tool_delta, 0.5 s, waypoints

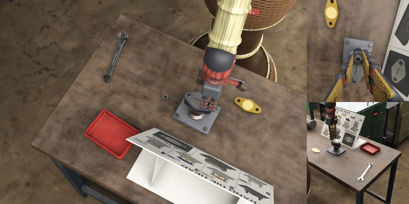R 145 1224 562, 0 100 1, -30 1 -95, 22. Camera 1356, -2 91 42, 100 2 0

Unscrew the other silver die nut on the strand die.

R500500500500500500485
